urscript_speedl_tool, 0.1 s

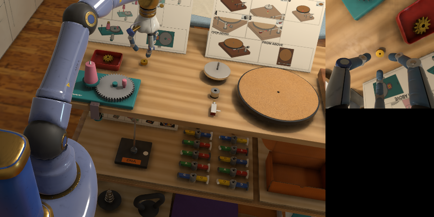R 3 893 1247, -1 100 0, -38 0 93, 48, tips 0 -32 147, 27 16 147, -28 16 147. Base. Camera 966, 5 69 72, 100 -8 0

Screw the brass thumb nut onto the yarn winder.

speedl(in_tool([0.009, 0.003, 0.011, 0.00, 0.00, 0.00]), a=5)
rq_move(169)
set_thumb([0.000, 0.000, 0.000])
set_index([0.000, 0.000, 0.000])
set_middle([0.000, 0.000, 0.000])
set_base([0.000, 0.000, 0.00])
